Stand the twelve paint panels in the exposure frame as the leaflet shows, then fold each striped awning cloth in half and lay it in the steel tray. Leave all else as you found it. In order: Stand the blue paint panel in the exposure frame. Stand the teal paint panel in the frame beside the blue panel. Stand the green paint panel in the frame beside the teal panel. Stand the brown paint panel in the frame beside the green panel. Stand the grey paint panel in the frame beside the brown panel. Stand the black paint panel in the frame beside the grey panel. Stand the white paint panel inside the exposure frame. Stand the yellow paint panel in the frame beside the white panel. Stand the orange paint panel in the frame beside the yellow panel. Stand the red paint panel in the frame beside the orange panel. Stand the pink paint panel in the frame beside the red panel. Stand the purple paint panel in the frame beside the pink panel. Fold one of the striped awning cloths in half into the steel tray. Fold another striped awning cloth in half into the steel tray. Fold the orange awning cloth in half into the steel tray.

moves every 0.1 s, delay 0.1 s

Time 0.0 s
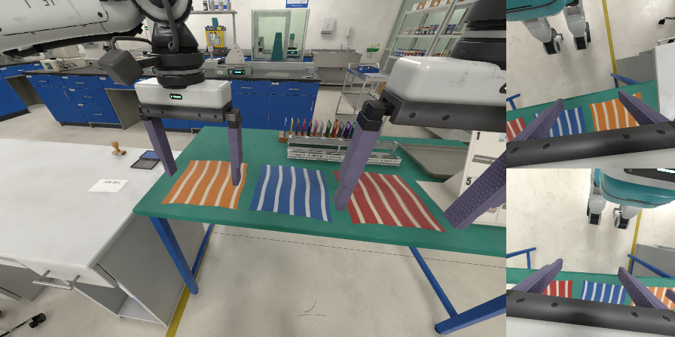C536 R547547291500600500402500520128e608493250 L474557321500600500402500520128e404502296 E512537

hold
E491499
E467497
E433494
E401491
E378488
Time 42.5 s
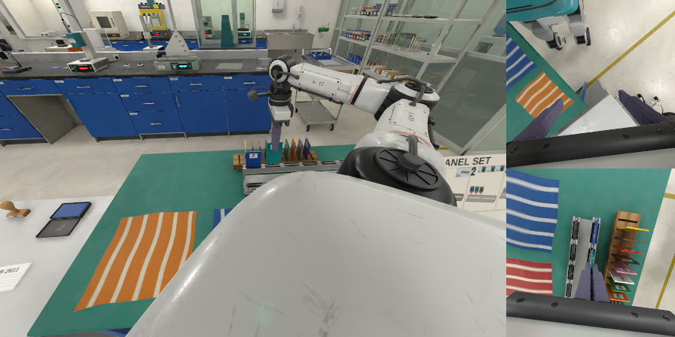C541 R519598389500600500492500600003e579538344 L405555232500600500453500412128e410500158 E438542

R500505500
R500505500
R500505500
R500505500
R500505500
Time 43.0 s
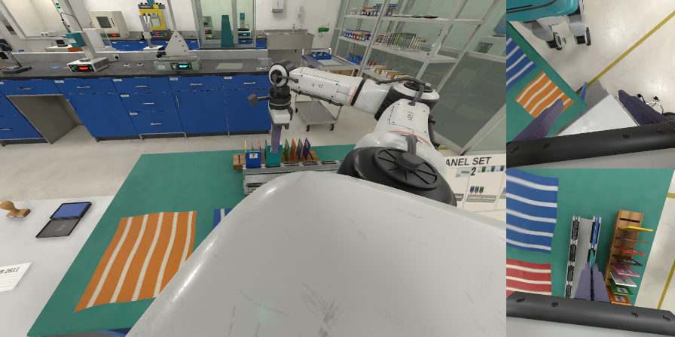C541 R519601389500600500492500600003e579538344 L405555232500600500453500412128e410500158 E438542

R500506499
R500506499
R500505500
R500505500
R500505500
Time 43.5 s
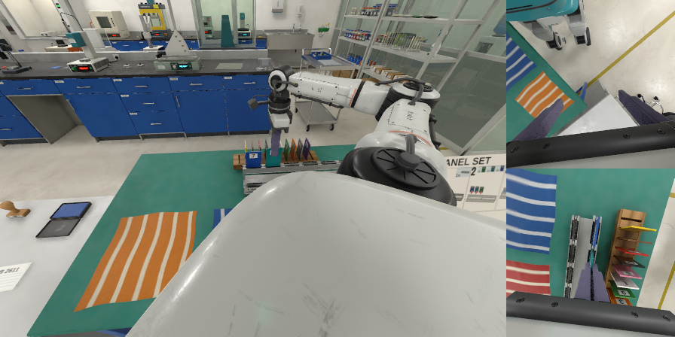C541 R519604389500600500492500600003e579538344 L405555232500600500453500412128e410500158 E438542

R500505500
R500506500
R500506500
R500505500
R500504500
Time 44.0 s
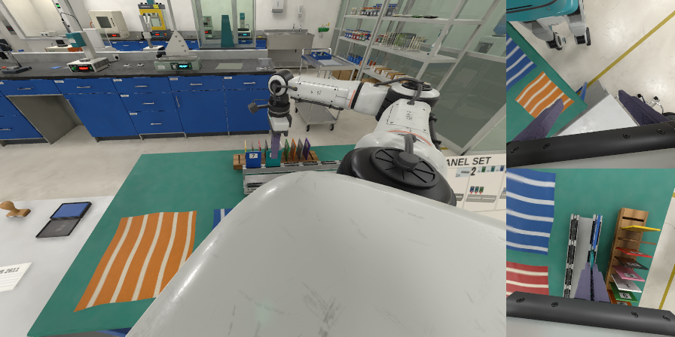C541 R519607389500600500492500600003e579538344 L405555232500600500453501412128e410500158 E438542

R500500500
hold
hold
hold
hold
hold
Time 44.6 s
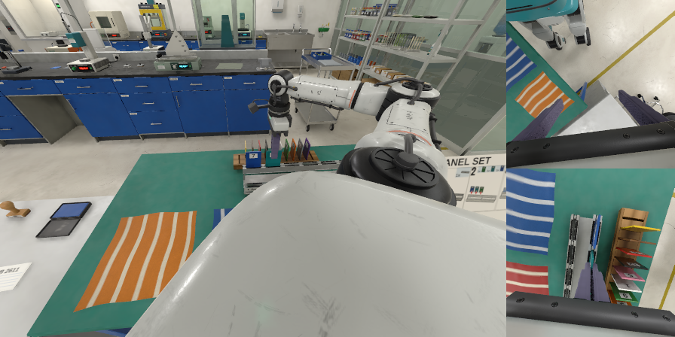C541 R519607389500600500492500600003e579538344 L405555232500600500453500412128e410500158 E438542

R500500500500500500515
hold
hold
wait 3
R500498500
R500492500
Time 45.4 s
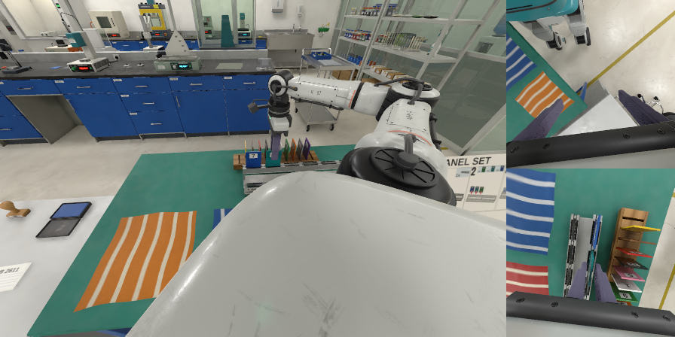C541 R519607389500600500492500600018e579538344 L405555232500600500453500412128e410500158 E438542

R500485500
R500479500
R500476500
R500480500500501500500
R500486500
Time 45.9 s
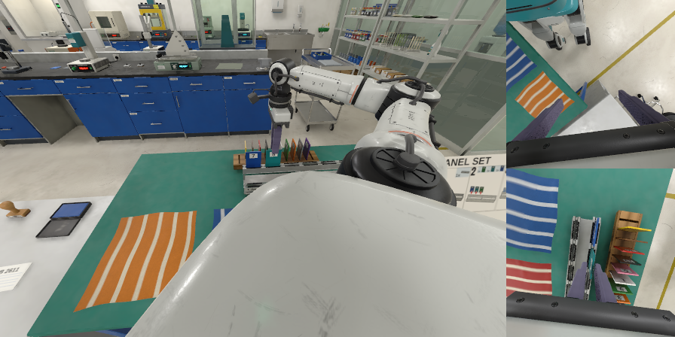C541 R519598389500600500492500600018e579538344 L405555232500600500453500412128e410500158 E438542

hold
R500498500
hold
hold
R502501503500504500500
R504501506500509500500
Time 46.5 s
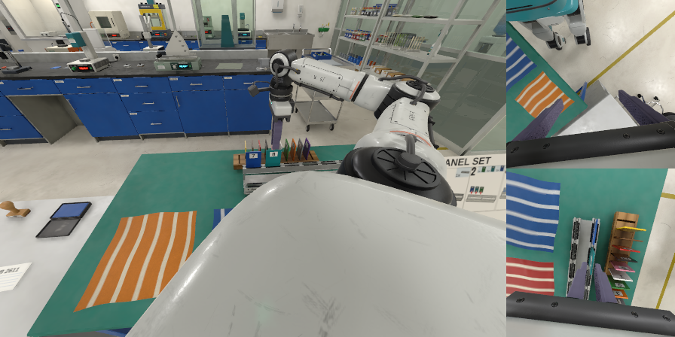C541 R519594389500600500493500600018e579538344 L405555232500600500453500412128e410500158 E438542

R505500509500514500500
R506500511500517500500
R507500511500518500500
R507500512501518500500
R507500512501518499500
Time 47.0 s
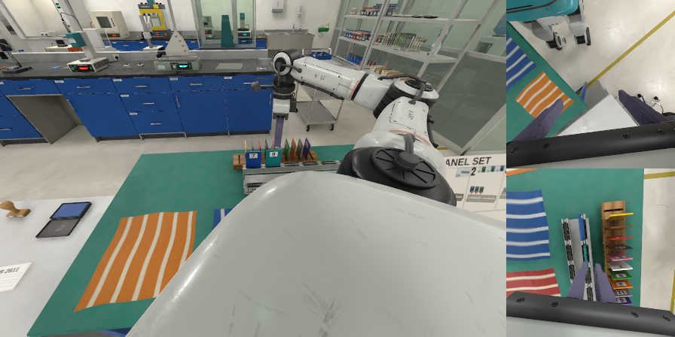C541 R522594393500600500519501598018e578537344 L405555232500600500453500412128e410500158 E438542

R507500511500518499500
R507500511500518500500
R507500512500518500500
R507500512500518500500
R507500511501518500500
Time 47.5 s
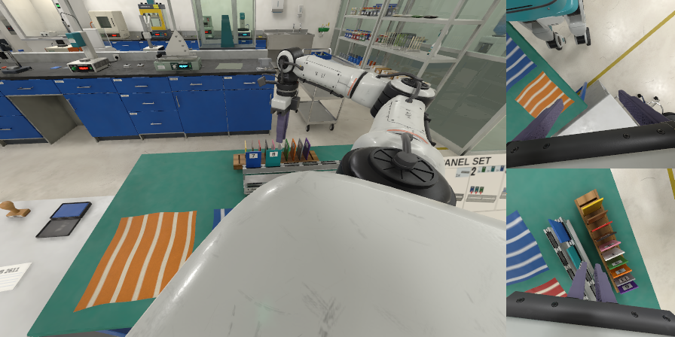C541 R526594400500600500551500586018e577537346 L405555232500600500453500412128e410500158 E438542

R507500511501517500500e498502502
R508500512500517500500e497502503
R507500512500518500500e496501503
R507500511500518500500e497500503
R507500511500518500500e496500503
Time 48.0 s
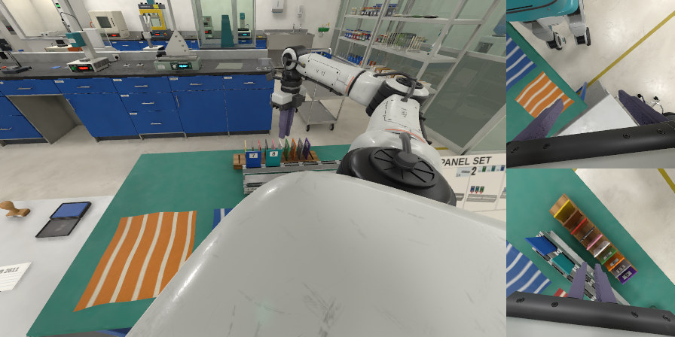C541 R530594406500600500577500563018e575537347 L405555232500600500453500412128e410500158 E438542

R507500512500518499500e495499503
R507500512501518499500e495499503
R507500511501517500500e496500503
R507500511500517500500
R507501512500518500500
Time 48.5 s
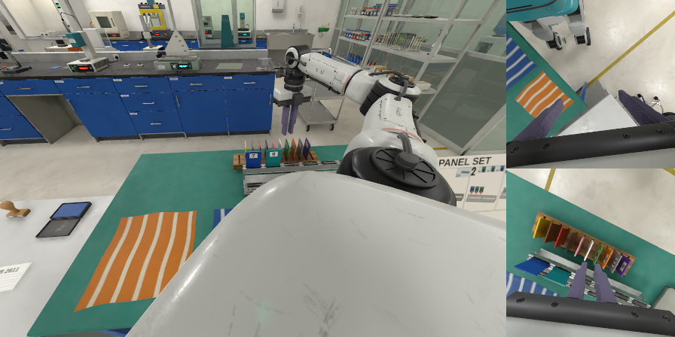C541 R534594412500600500594500534018e572537349 L405555232500600500453500412128e410500158 E438542

R507508510500516500500
R505516508500512500500
R503522505501507500500
R501523502
R500521500
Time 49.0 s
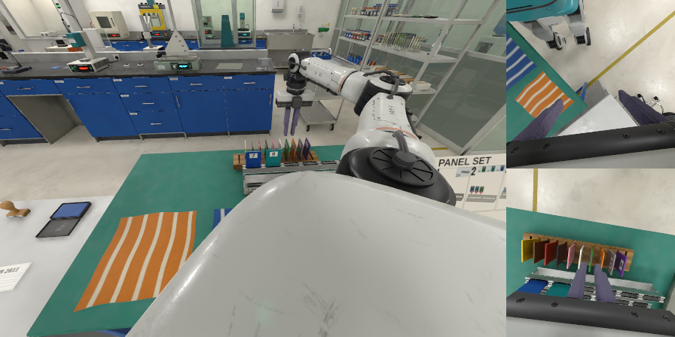C541 R537600417500600500600500509018e570537350 L405555232500600500453500412128e410500158 E438542

R500519500
R500519500
R500519500
R500518500500500500500
R500517500
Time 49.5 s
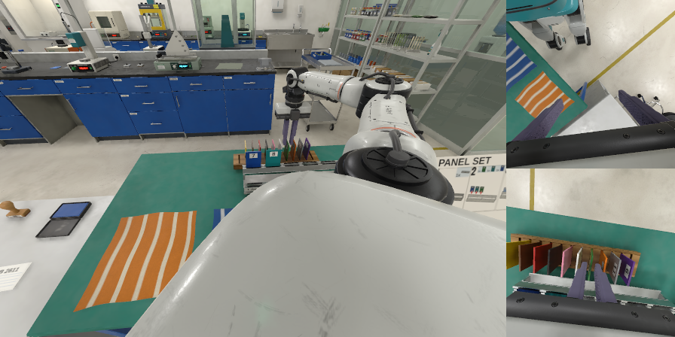C541 R537612417500600500600500508018e570537350 L405555232500600500453500412128e410500158 E438542

R500510500
hold
R500500500
hold
R500500500500500500482
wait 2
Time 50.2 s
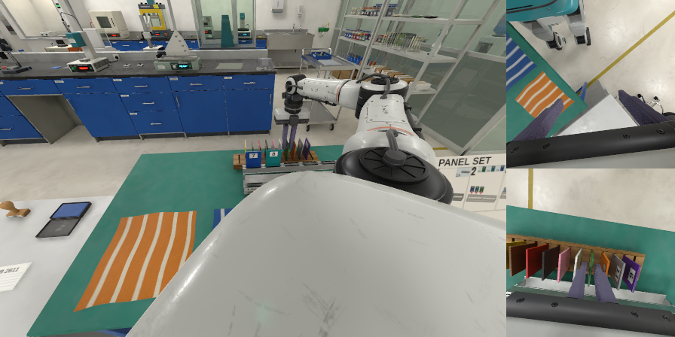C541 R537616417500600500600500508018e569538350 L405555232500600500453500412128e410500158 E438542

hold
hold
hold
hold
hold
R500488500
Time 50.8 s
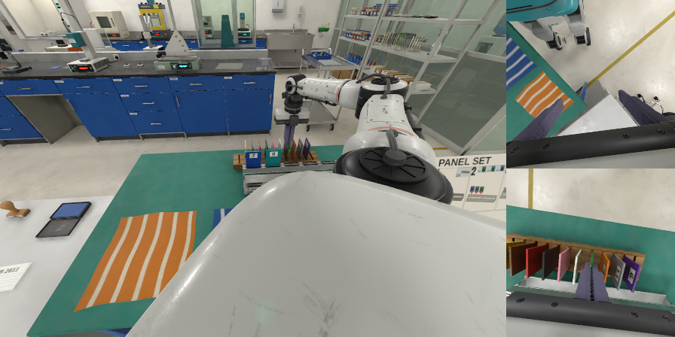C541 R537616417500600500600500508003e569538350 L405555232500600500453500412128e410500158 E438542

R500475500
R500465500
R500459500
R500456500
R499455500
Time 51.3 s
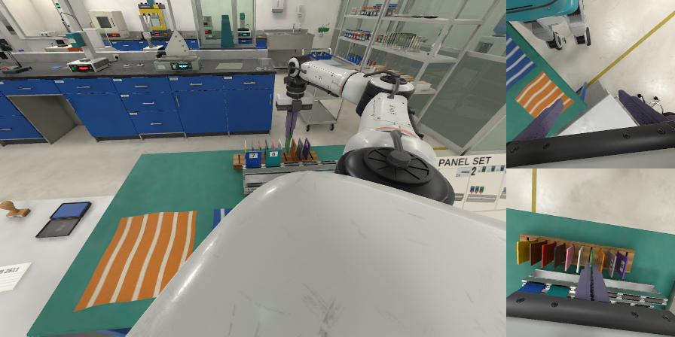C541 R537599417500600500600500508003e570537350 L405555232500600500453500412128e410500158 E438542

R499456499
R500458499
R500468497500495500500
R501480493500489500500
R501490491500485499500
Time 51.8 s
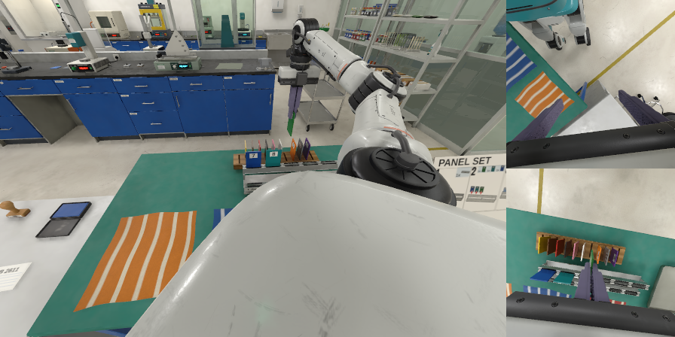C541 R537578416500600500599500514003e567536352 L405555232500600500453500412128e410500158 E438542

R501497490499482500500
R500500489499482500500
R500501489500482500500e509504495 Le500499500
R501501489500482500500
R500500489499482501500
